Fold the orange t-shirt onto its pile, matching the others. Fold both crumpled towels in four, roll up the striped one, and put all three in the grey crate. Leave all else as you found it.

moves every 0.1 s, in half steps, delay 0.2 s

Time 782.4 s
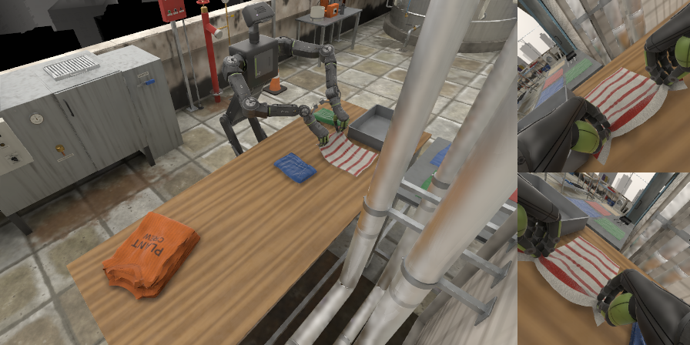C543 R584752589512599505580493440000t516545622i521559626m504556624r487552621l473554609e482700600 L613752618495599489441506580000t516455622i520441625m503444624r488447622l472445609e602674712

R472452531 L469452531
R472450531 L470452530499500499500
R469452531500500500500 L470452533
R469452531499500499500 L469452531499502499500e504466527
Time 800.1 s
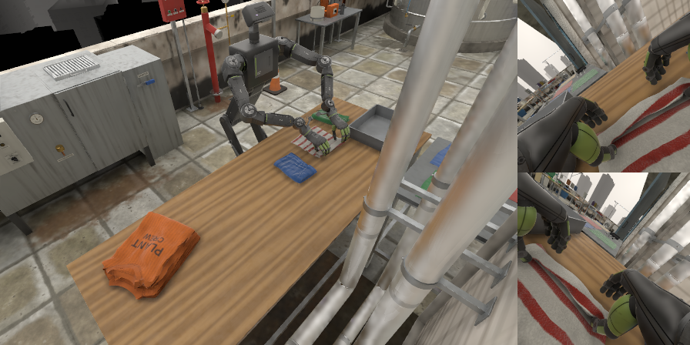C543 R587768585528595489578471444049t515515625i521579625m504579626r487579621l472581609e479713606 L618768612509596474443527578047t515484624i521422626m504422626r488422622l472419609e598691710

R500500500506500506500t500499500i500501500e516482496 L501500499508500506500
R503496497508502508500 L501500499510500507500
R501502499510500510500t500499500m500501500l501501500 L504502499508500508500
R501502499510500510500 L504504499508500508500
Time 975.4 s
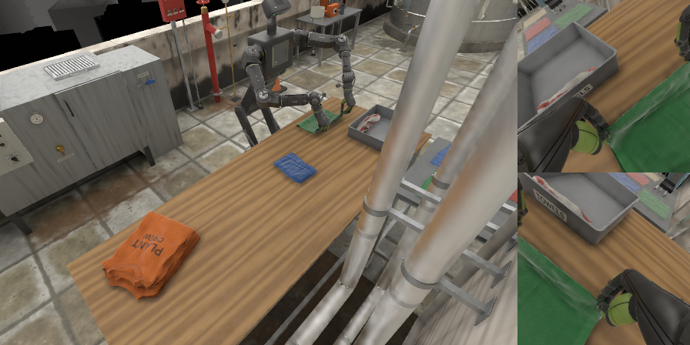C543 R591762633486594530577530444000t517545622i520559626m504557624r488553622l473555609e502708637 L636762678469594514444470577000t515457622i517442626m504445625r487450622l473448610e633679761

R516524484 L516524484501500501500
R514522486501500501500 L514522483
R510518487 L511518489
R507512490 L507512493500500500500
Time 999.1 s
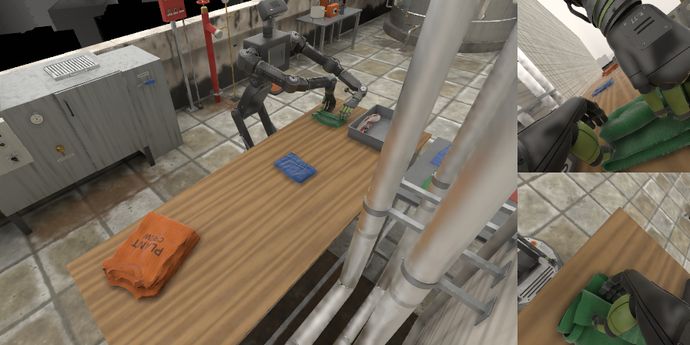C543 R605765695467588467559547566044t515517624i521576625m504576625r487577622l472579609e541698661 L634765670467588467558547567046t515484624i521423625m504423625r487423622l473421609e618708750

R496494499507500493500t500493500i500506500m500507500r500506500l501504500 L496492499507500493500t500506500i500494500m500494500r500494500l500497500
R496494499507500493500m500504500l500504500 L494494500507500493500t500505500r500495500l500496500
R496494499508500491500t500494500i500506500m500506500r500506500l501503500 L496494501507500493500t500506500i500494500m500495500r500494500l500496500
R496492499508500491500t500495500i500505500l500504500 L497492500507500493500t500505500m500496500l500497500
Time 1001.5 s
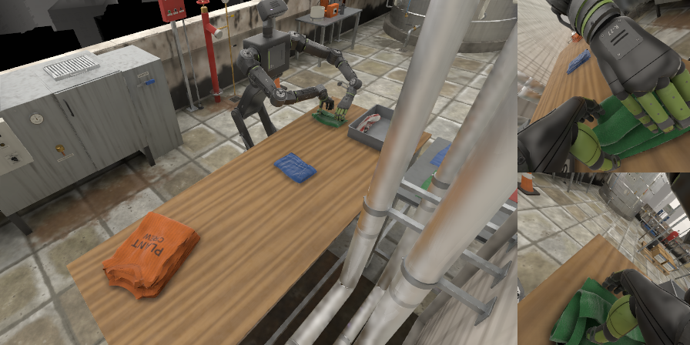C543 R605764692502600502567497574079t515500624i521594626m504594625r487594621l472595607e521712642 L631765673503600503566496575078t514500624i521406625m504406625r487406622l472406607e625696756

R500502503510500490500 L497500503510500490500
R503500506506500494500 L501500504506500494500
R507498510 L506498508
R509498514 L509498511
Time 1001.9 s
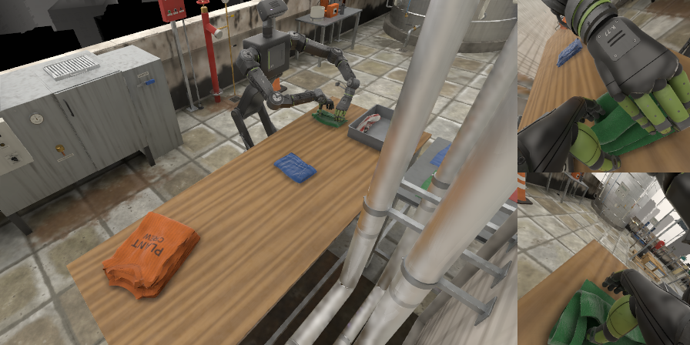C543 R606765693510599510566486573080t515499624i521594626m504594625r487595622l472594607e517715642 L631765674510599511565485574080t514501624i521406625m504406625r488406622l473406607e625694754

R511498517 L513498516e501494510
R514498517 L514498517
R516498518 L517496520
R516498521 L516498521
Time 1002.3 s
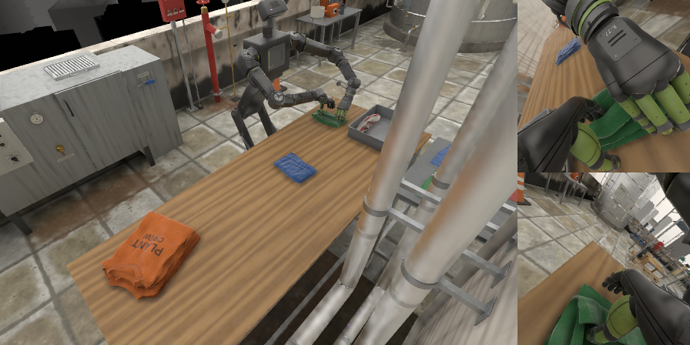C543 R609765696510599510566486573080t515499624i521594626m504594625r487595622l472594607e519715644 L633765677510599511565485574080t514501624i521406625m504406625r488406622l473406607e626693755

R517498523e524492518 L518498521
R518496521e527482516 L518496521
R518496521e528478514 L517496520
R518496521e527476513 L516498518
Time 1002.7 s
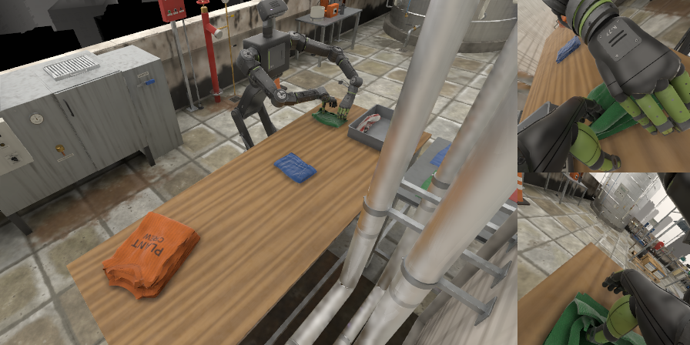C543 R613765701510599511566486573080t515499624i521594626m504594625r487595622l472594607e525713649 L638765682510599511565485574080t514501624i521406625m504406625r488406622l473406607e626693759

R516498521e524482516 L516498518
R514496520500500497500e521486518 L514496517
R514496517 L513496516
R516496518 L511498514
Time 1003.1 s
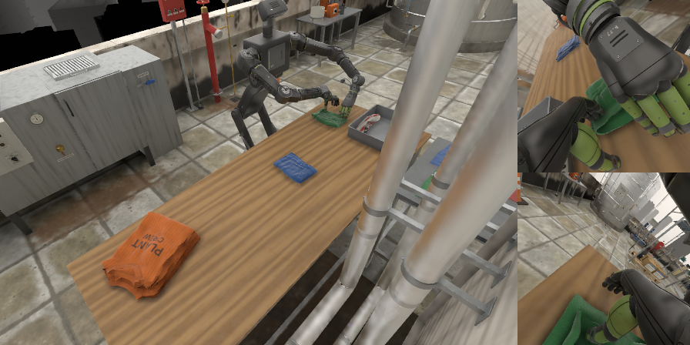C543 R618765706510599511566485573080t515499624i521594626m504594625r487595622l472594607e531709651 L642765686510599511565485574080t514501624i521406625m504406625r488406622l473406607e627693761

R514496520 L511496514
R513496521 L511496514
R513496518 L511496514
R510496516 L509496514
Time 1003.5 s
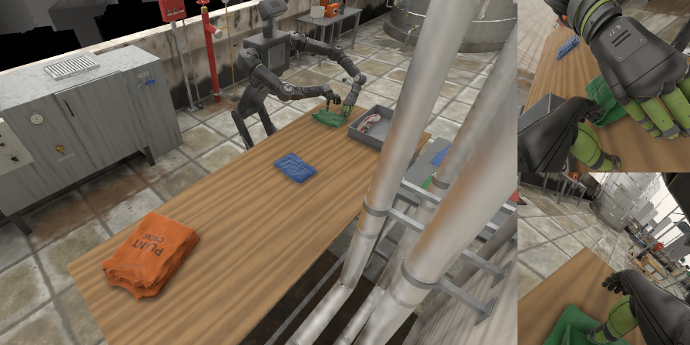C543 R621765709510599511566485573080t515499624i521594626m504594625r487595622l472594607e533708655 L645765689510599511566485574080t514501624i521406625m504406625r488406622l473406607e627693763

R509492514 L507492513
R509488511 L509488511
R507482510 L507482510
R504480510 L506478511
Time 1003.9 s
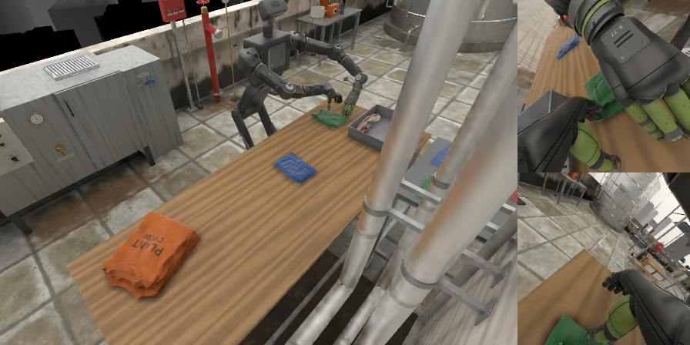C543 R624764713510599511566485573080t515499624i521594626m504594625r487595622l472594607e536708660 L648764692510599511566485574080t514501624i521406625m504406625r488406622l473406607e627692764

R504474510 L506474511
R503472508 L504472510
R500474506 L501476507
R499480504 L501482504
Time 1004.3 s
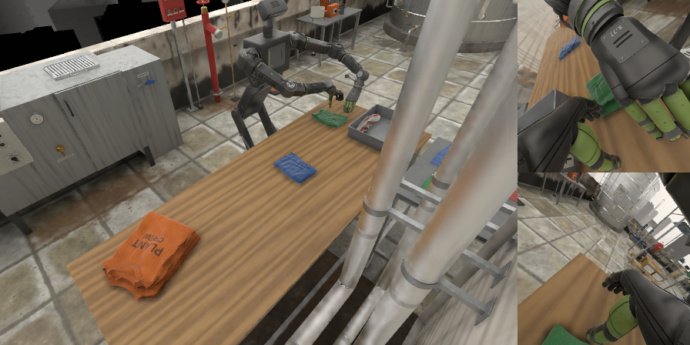C543 R626759715510599511566485573080t515499624i521594626m504594625r487595622l472594607e538705661 L650759694510599511566485574080t514501624i521406625m504406625r488406622l473406607e628690767

L500488503
hold
hold
hold
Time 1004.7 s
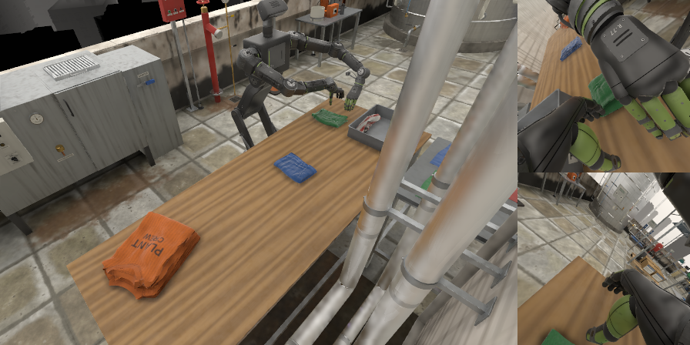C543 R626757716511599511566485573080t515499624i521594626m504594625r487595622l472594607e539704661 L651757695510599511565485574080t514501624i521406625m504406625r488406622l473406607e628689768

R483490486499506501500t500503500i500499500m500499500r500499500l500501500 L493492501496494501500t501499500i500501500m500501500
R470482470499514501500t500509501i500496500m500497500r500498500l500499500e480488449 L487482501492486503500t501498500m501500500r500502500l500501500
R456474453500522500500t500504500i500498500m500498500r500498500l500499500e467482425 L484474501487480504500t501493501i500503500m500502500e501490538
R443470444500528500500t500511500i500494500m500496500r500497500l500498501e455482418 L482470501486476506500t500497500i500503500m500504500r500503500l500501500
R439468439500532503500t500501500i500498500m500499500 L480468503484472507500t500492500i500504500m500503500
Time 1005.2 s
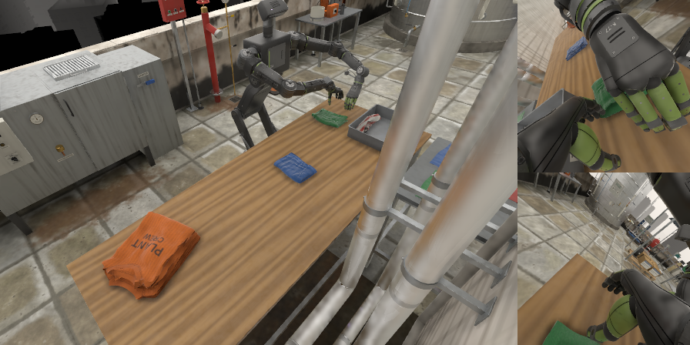C543 R621754710511599509573486567072t515505625i521591626m504592625r487593622l472593607e534702651 L649754695507600506559491580076t515498624i521407625m504407625r488407622l473409609e628688773

R440468441500532503500t500508500i500494500m500496500r500497500l500498501 L477470503483472509500t500499500m500503500r500503500l499499500
R445472445500532503500t500496500i499500500m500498500 L476474504484472507500t500494500i500504500m500503500
R446474446500532503500t500497499i500501500m500499500r500497500l500497501 L477474503484472507500t500501500i500501500m500501500r499504500l499500500
R449478449500530503500i500501500m500498500 L476476501484470507500t500495500i500502500m500501500
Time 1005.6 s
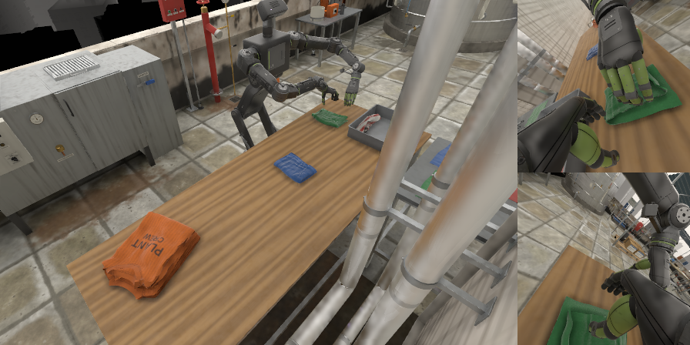C543 R609748696512599506587487547062t515510625i521586626m504589625r488590622l472592608e522700635 L644748695502600495541504591066t515493625i521412625m504411625r488410622l473410609e627686785

R450482451499530504500i500501500m500499500r500497500l500497501 L473482501484470507500t499500500i500502500m500503500r500503500l500502500
R452484452499532504500t500507500i500496500m500497500 L472486500483472509500t500495500i500503500m500502500
R455488455500532503500t500503500m500496500r500497500l500497500 L472488500484472507500t500500499i500503500m500504500r500503500l500502500
R457492458500530503500t500502500i500501500m500499500 L470492501490472507500t500494500i500503500m500502500
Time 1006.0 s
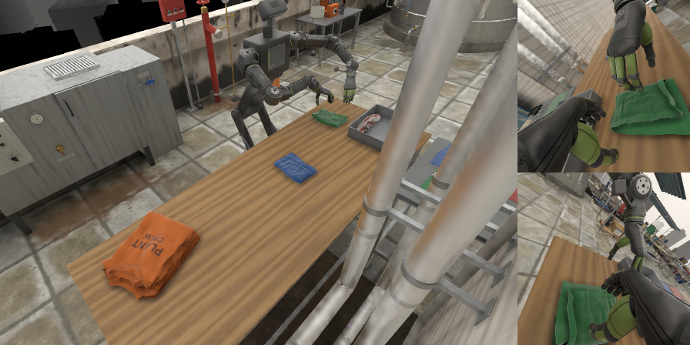C543 R598744685511599502596489525064t515508624i521587626m504587625r488587622l472588610e511700628 L639744695499599483519517597061t515490625i521414625m504413625r488414622l473412609e624685795

R459496462501530504500t500508500i500497500m500497500r500497500l500498499 L469496500496474507500t500501500m500504500r500503500l500502500
R460498463504532507500t500501500i500497500 L467496496503476506500t500496500i500503500m500501500
R462498462504532507500t500506500i500496500r500497500l500498500 L467496493508476506500t500501500i500501500r500502500l500502500
R463498463506532506500t500498500i500498500m500498500l500499500e475500489 L465498493513474507500t500496500i500502500m500501500
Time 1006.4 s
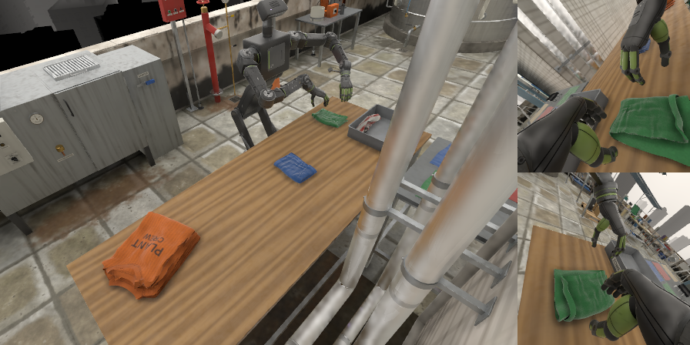C543 R591743677509600502599491504055t515514624i521584626m504584625r488584622l472585609e505702625 L634744695498598478501522598055t515487624i521417625m504417625r487417622l473415609e623683799

R463498466506532506500t500499500i500500499m500499500r500497500l500498500 L465498493513474507500t500501500i500501500m500501500r500502500l500502500
R465498468504532507500t500504500i500498500m500498500 L465498493513474507500t500496500i500503500m500502500e507502482
R466500469504532507500t500501500i500497500m500497500r500498500l500498500 L463498494513474507500t499500500m500504500r500503500l500502500e508500477
R467500470506532506500t500507500i500496500 L462498493513474507500t500494500i500503500m500502500
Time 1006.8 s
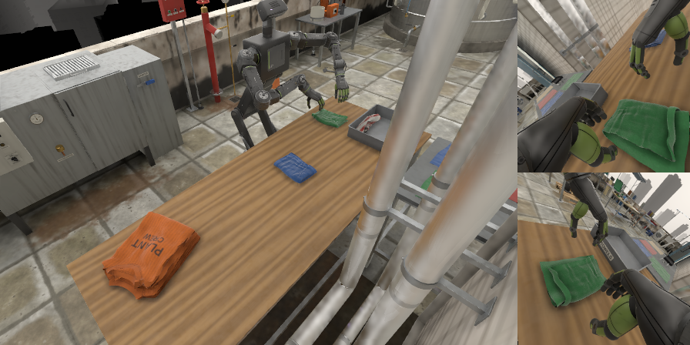C543 R582743668504600505597497476052t515515624i521581625m504582625r488580622l472583609e497703622 L626744693496599487479511597051t515485624i521420625m504418625r487419622l473417609e624683797

R469500472506530506500t499500500m500497500r500498500l500498500 L460498492511474506500t500499500m500504500r500503500l500503500
R472500472504530507500t500505500i500497500 L459498490511474506500t500495500i500503500m500502500
R473500473504532507500t500499500m500497500r500497500l500497500 L459500490511474508500t500501500i500502500m500503500r500502500l500503500
R474502475506532506500t500504500i500498500m500499500l500498500 L458500492511474508500t500496500i500503500m500501500
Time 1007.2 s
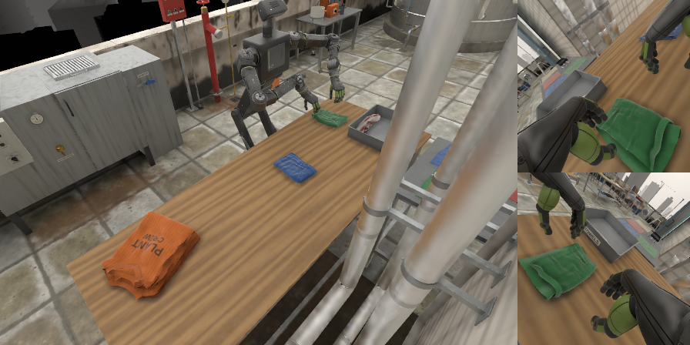C543 R576743662501600508589503454044t515518624i521577625m504578625r488579622l472580609e493704621 L617744692493600495460502592044t515481624i521423625m504422625r487422622l473420609e625685791

R476502479506532506500t500499500i501500500r500498500l500498500 L458500492511476506500t500500499i500501500r500502500
R482500484506526506500i500499500m500499500 L463500492510480504500t500501500m500502500
R487500490504518504500 L472500494507486504500
hold
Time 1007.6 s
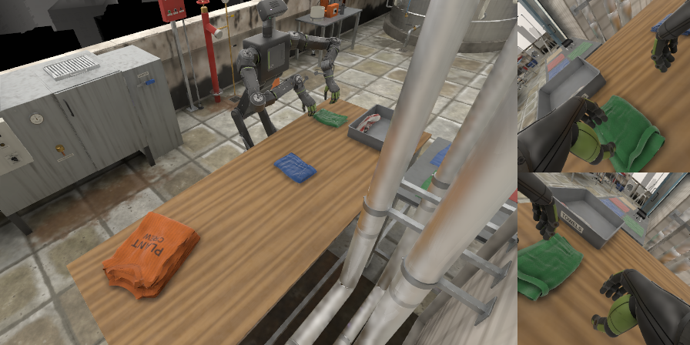C543 R571744657499599513576509435042t515519624i521576625m504577625r488576622l472578609e491706622 L609744690488599501444492583041t515480624i521425625m504423625r488424622l473422609e627688782

R497498500499502501500
R499498501 L499498501500500500500
hold
L497498500
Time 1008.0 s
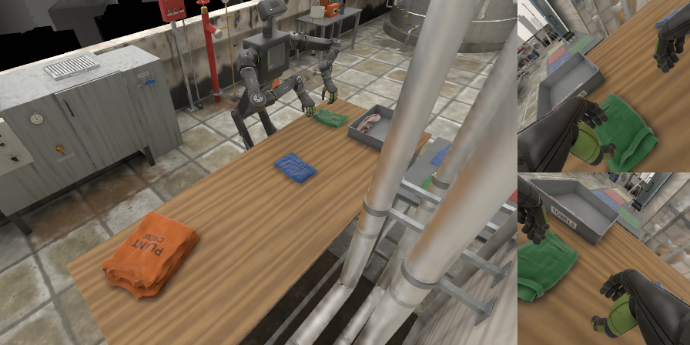C543 R571744657499599513573510432042t515519624i521575625m504576625r488576622l472578609e492706622 L607744690487599502442490581042t515482624i521425625m504425625r488424622l473422609e627688780

B506505501
B516514504
B527523507
B535531509
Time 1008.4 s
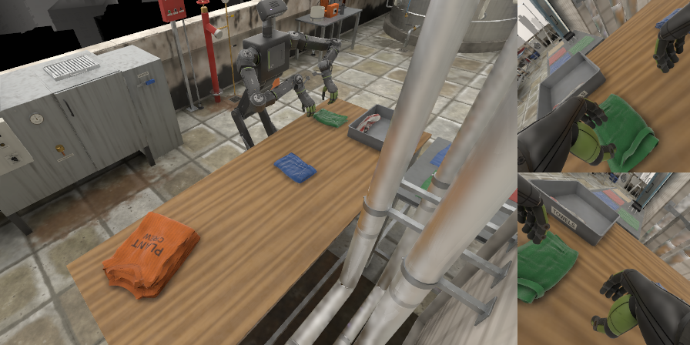C543 R573744656499599513573509433042t515519624i521575625m504576625r488576622l472578609e496706621 L610744690488599502442491581042t515482624i521425625m504425625r488424622l473422609e631688780

B541537510
B544539511
B543538511
B539535510
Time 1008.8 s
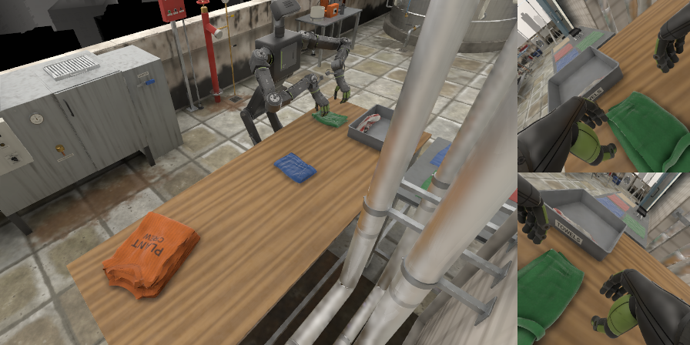C543 R597744657498599513575510435042t515519624i521575625m504576625r488576622l472578609e515706621 L632745691487599502440490579042t515482624i521425625m504425625r488424622l473422609e646688782

B532529508
B522520506
B512510503
hold
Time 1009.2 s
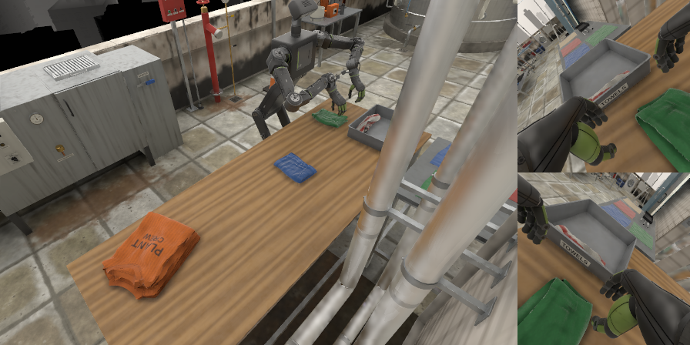C543 R621744659497599513577510437042t515519624i521575625m504576625r488576622l472578609e541706619 L656745694486599502438490577042t515482624i521425625m504425625r488424622l473422609e668688785

hold
hold
hold
hold
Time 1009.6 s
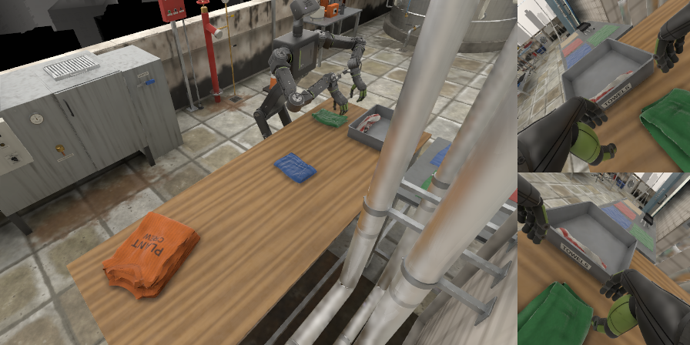C543 R621744659498599513577510437042t515519624i521575625m504576625r488576622l472578609e545706619 L656744694487599501437491577042t515482624i521425625m504425625r488424622l473422609e671688785

hold
hold
hold
hold
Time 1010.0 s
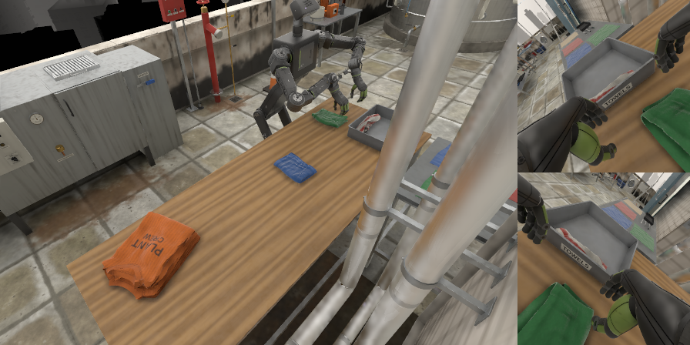C543 R623744659498599513577510437042t515519624i521575625m504576625r488576622l472578609e546706619 L657745694486599502437490577042t515482624i521425625m504425625r488424622l473422609e671688786

hold
R500520494501500501500
R502544490503500503500
R502554490505500503500
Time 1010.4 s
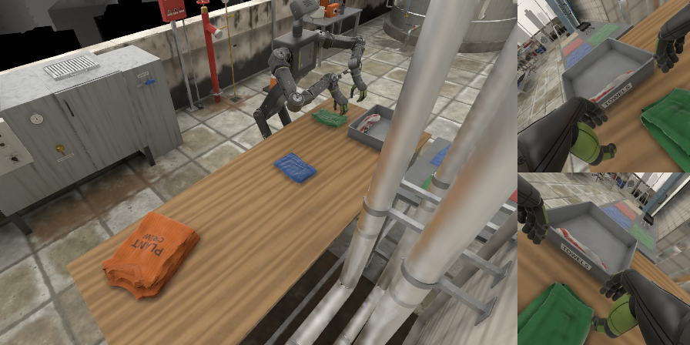C543 R623746658497599513577510437042t515519624i521575625m504576625r488576622l472578609e545706619 L657744694487599502437490577042t515482624i521425625m504425625r488424622l473422609e671688786

R501550492505500503500
R500550494505500503500
R500552497505500503500t500501500r500499500l500499500
R499552499504500504500m500499500
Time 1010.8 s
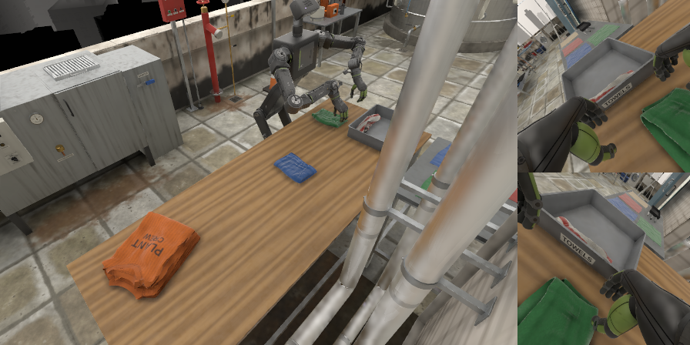C543 R623758657494598517577515438042t515519624i521575625m504576625r488576622l472578609e543711621 L657744694487599502437490577042t515482624i521425625m504425625r488424622l473422609e671688786

R499548499504500504500e501512507
R500538497t500505500i500497500m500498500e501506504
R499526499t500501500i500501500m500499500r500498500l500498500
R499514501t500505499i500497500m500498500r500494500l500494500
